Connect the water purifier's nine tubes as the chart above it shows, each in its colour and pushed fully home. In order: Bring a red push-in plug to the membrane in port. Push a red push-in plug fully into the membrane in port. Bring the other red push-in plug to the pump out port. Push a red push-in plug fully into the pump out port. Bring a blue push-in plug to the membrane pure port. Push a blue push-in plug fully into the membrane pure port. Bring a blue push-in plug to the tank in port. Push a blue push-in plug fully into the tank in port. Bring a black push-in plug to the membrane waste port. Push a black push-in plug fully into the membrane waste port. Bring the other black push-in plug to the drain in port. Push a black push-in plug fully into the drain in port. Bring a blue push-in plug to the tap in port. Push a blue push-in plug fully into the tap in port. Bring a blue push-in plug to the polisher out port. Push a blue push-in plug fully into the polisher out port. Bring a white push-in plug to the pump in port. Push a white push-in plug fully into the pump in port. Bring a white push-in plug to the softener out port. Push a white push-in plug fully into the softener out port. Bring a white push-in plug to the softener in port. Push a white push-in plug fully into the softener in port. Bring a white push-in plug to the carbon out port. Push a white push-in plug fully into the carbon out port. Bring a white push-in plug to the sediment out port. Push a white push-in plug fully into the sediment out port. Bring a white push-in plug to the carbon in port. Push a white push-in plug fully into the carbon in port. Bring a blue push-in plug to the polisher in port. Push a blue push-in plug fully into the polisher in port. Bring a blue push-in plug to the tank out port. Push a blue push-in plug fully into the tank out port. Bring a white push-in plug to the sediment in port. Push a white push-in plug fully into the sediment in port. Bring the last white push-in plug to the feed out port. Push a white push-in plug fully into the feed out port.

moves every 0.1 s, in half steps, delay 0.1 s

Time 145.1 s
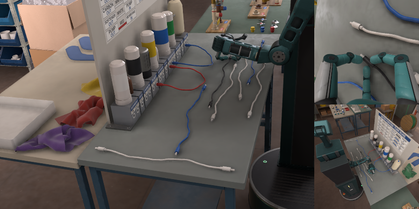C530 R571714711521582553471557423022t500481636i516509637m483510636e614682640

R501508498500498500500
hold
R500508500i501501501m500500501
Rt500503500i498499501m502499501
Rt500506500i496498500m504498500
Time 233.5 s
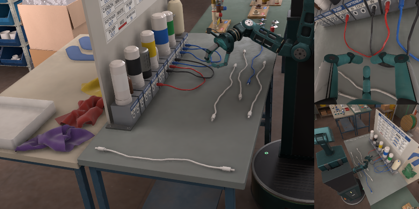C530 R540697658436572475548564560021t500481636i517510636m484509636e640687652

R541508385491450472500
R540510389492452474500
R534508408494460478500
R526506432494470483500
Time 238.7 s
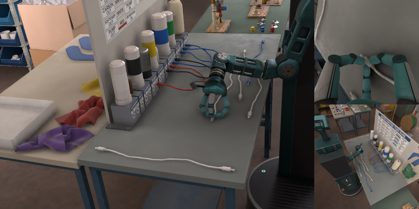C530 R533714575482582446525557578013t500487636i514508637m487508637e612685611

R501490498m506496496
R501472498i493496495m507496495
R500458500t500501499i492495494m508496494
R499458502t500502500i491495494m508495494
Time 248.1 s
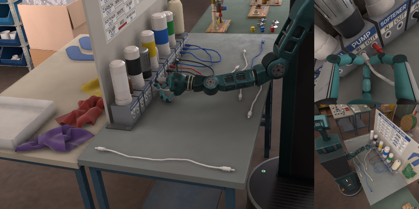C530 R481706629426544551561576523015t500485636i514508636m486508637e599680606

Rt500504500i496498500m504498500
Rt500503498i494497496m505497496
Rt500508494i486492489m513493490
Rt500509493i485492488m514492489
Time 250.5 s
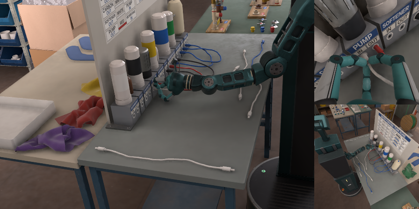C530 R480705629426544552561576522004t500494632i512507639m490506635e597679607

R556446500514488499500t500487505i506504499m494504500
R548434517524480498500t500488505i509505501m493504499
R528442535532472498500
R508454549536470494500i503502501m498501500
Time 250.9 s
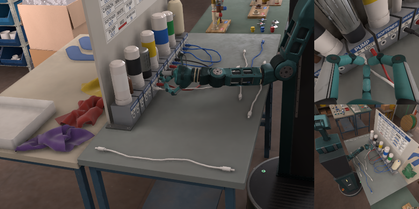C530 R488696630423541550560572534016t500484636i513508635m486508636e609684608

R503468558543466486500t500499500
R508474565549462480500
R516482568552462480500
R518490567553462478500
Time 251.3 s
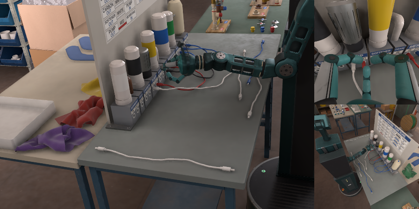C530 R490688642415534541553550568021t500481636i517510636m483510636e612685614

R517502566552460475500
R517510566553460473500
R519514565551462472500
R523512563550462474500
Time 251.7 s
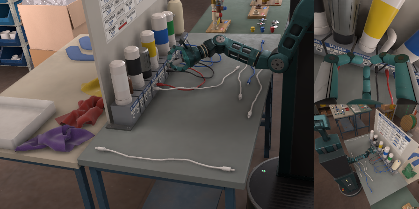C530 R494688656411534529535510593021t500481636i517510636m483510636e608682624

R526510562550460474500
R528512563549458473500
R528510566549458473500
R529510568550460474500
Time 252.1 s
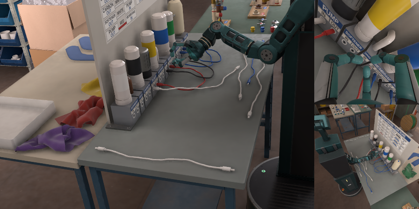C530 R499691669411542518505470595021t500481636i517510636m484510636e601676636

R529508568550460474500
R532506568551460472500
R531504565551462472500
R529506564551462472500
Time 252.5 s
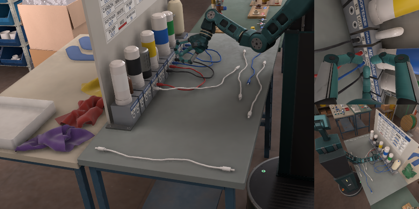C530 R506693684416553509470440574021t500481636i517510636m483510636e595667647

R531508561550460471500
R536508556548460470500
R542510551545460467500
R547510546545458464500
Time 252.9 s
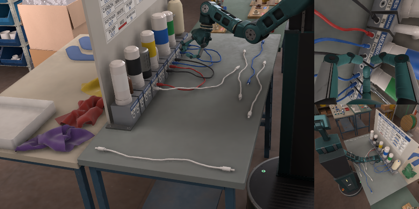C530 R513695697426566507440429536021t500481636i517510636m483510636e590660654

R553510541540458461500
R558512535536458459500
R565512532534458455500
R571512526531460451500
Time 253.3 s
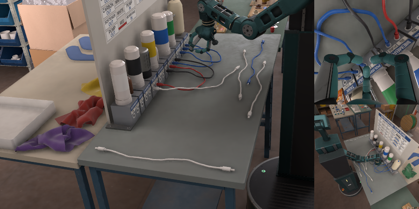C530 R525697706444583508417445494021t500481636i517510636m483510636e588656655

R575510519530462450500
R576510513527462446500
R579508508526464445500
R581508501527464444500
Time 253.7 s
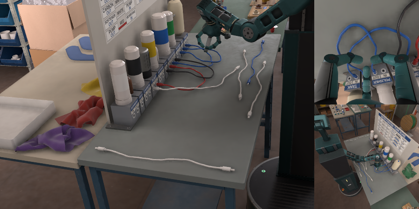C530 R540700711470594514410477464021t500481636i517510636m484510636e588659652

R584504496527466444500
R587502494525468443500
R587502491525468443500
R584504492523468446500
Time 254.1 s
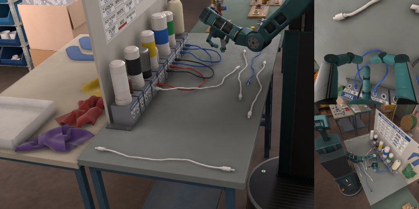C530 R561700712509595530424526440021t500481636i517510636m484510636e592668643

R570502493518474455500
R550502495513480466500
R524500498509488482500
R507502500
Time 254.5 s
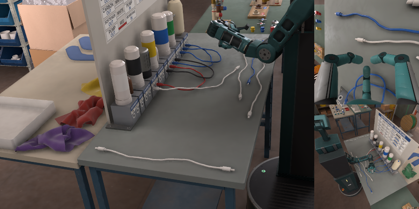C530 R576700711530584544448554433021t500481636i517510636m484510636e601677634

hold
hold
hold
hold
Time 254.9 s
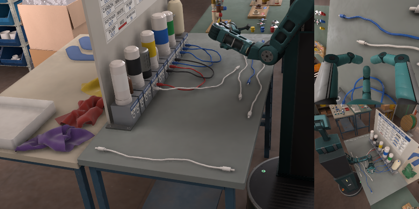C530 R578700711533582547453558433021t500481636i517510636m484510636e602678633

B504500500
B514500499
R499498497 B529500498
B543500497
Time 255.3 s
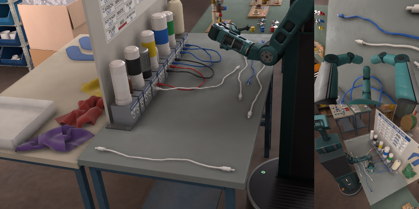C530 R577701708533582547453557433021t500481636i517510636m484510636e601678631

B553500497
B558500496
B558500496
B552500496
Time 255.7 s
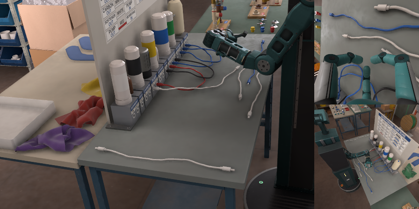C530 R569700686533582547453558434021t500481636i517510636m484510636e594678611

B542500497
B528500498
B513500499
R503502507
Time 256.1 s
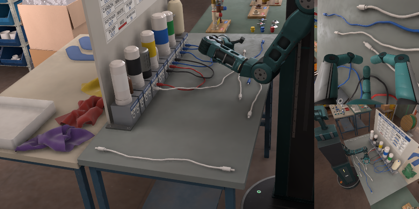C530 R564700672534581547452558434021t500481636i517510636m484510636e587678595

hold
hold
hold
hold
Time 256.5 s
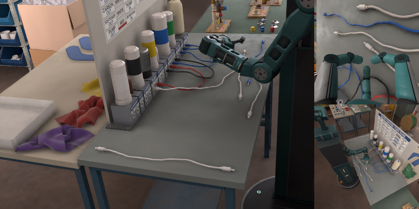C530 R565700673534582547452558434021t500481636i517510636m484510636e587678594

R514508508490500501500 B500500500
R531520523477502503500
R540534531470502503500
R538542530468500502500
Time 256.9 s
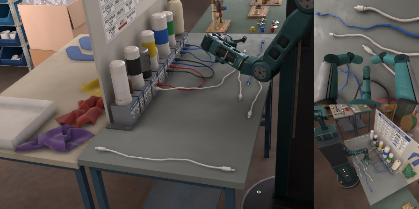C530 R568703675533587538451550429021t500481636i517510636m484510636e588677597

R528540519477500503500
R514532511487500502500
R503528507495500501500
R495522509497500501500
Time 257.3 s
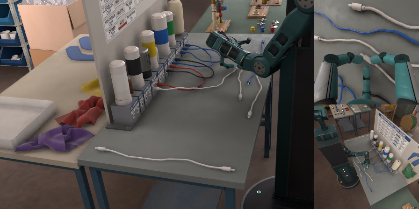C530 R573712679532592524450538422021t500481636i517510636m484510636e590676602

R482514515
R470504519
R473500514507494500500
R482502508516488500500
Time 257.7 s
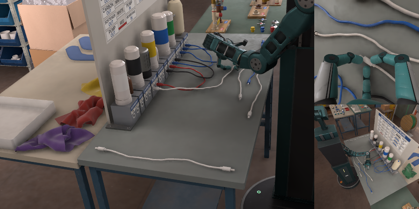C530 R569714682532592524450538422021t500481636i517510636m484510636e587673605

R494506499525480501500
R499506495530474501500
R502506492528476500500
R501506494522482499500
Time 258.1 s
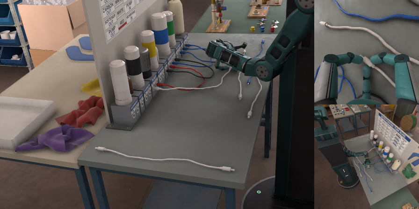C530 R567714682526586545462552423021t500481636i517510636m484509636e591678598

R500506496513488498500m499501501
hold
hold
hold
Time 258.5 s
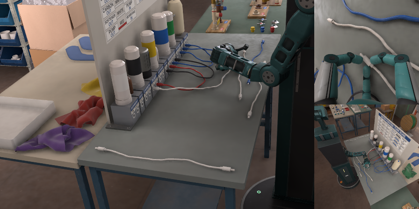C530 R567714682523582553467558425020t500481636i516509636m484509636e595681592

Rt500505500i497498501m503498501
hold
Rm504498500
Rt500499500i499500500m501500500
Rt500503497i494497495m506496495
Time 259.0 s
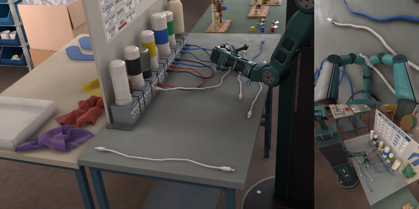C530 R567714682523582553467558425014t500486636i514508637m487508637e595681592

Rt500509493i486492489m514492489
Rt500515488i479488480m521488480
Rt500513490i477487478m523487477
R502498501t500506498
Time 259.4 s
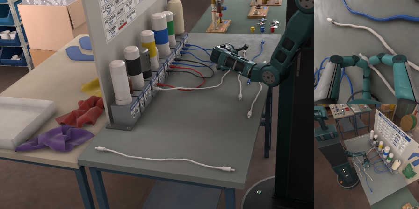C530 R567714682523582553467558425006t500496627i513508636m488507636e595681592

R502478501t500500504i480488482m519489482
R502462501t500496506i483490485m517490485
R502456501t500494507i485491488m514492488
R502466501t500493508i487493490m512493490
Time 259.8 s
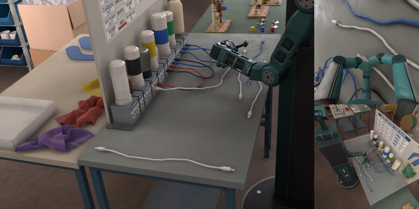C530 R567710682523582553467558425002t500500624i512507635m488507635e595681593

Rt500492508i489494491m511494491
R500496500i490494492m510494492
hold
Ri489493491m511494491
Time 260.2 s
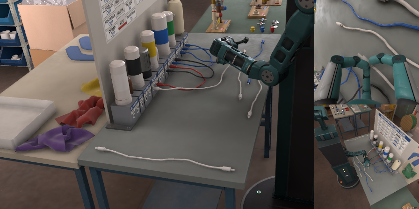C530 R567706682523582553467558425006t500495628i513507636m488507636e595681593

Rt500499503i487492489m513493489
Ri486492488m514492488
R488496500503494499500
R471488501510484499500
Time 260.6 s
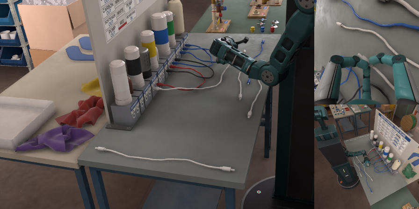C530 R567706682523582553468558425006t500495628i513507636m488507636e595681593

R451484501517472499500
R433484500522460499500
R425490497523454497500
R424496494524452498500
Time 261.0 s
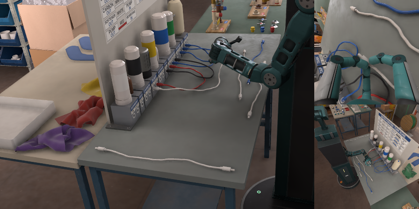C530 R555702683510574567486568428006t500495628i513507636m488507636e596682590

R427498494524452498500
R430500493523452500500
R433498491523450500500
R438496487522450499500
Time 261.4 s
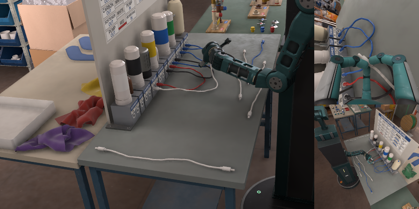C530 R539702682486561578510579440006t500495628i513507636m488507636e600684585

R441494481520448498500
R443492478519448495500
R446494470515448490500
R446494466512450484500
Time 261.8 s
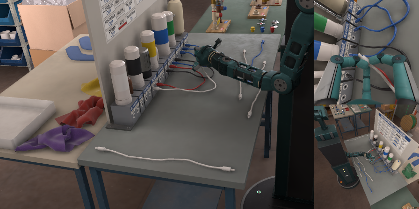C530 R525700677459551575533586460006t500495628i513507636m488507636e604685583

R456490469511460486500
R471490478508474491500
R486496485502486492500
R489500487501490491500e499500502
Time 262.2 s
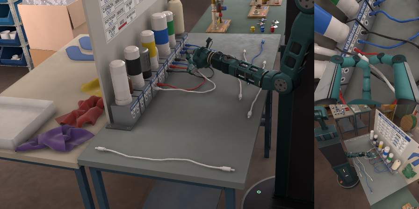C530 R517699671446551567549584476006t500495628i513507636m488507636e605686583

R488498488500490493500
R487498487501488491500
R488492488501490491500
R488496486502490492500
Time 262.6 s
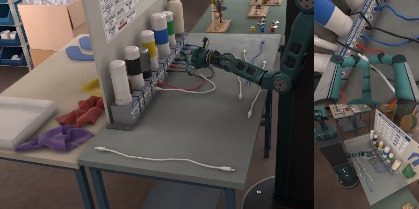C530 R514699669445554563556580480006t500495628i513508636m488507636e604685583

R478496475505482484500
R466498459507474472500
R455512455509474461500
R443532459512478461500
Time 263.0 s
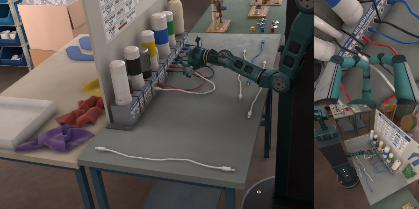C530 R509699662445561557570571492006t500495628i513507636m488507636e603685584

R439538478510484471500
R442534496505490484500
R460522504501496494500
R482508503
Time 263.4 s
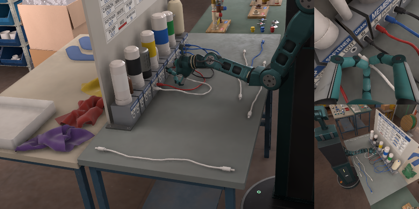C530 R497707658451567556582557503006t500495628i513507636m488507636e594682588

hold
hold
hold
hold
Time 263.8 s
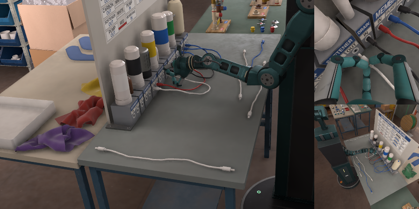C530 R496707659451567556582557504006t500495628i513507636m488507636e592681589

R490502506
R479502508500498500500
R480500507
R488500505
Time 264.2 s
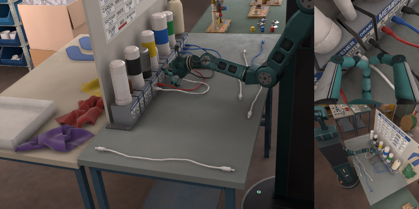C530 R493707660451567556582557504006t500495628i513507636m488507636e590680590

R492500502
R495500501
hold
Rm513492488
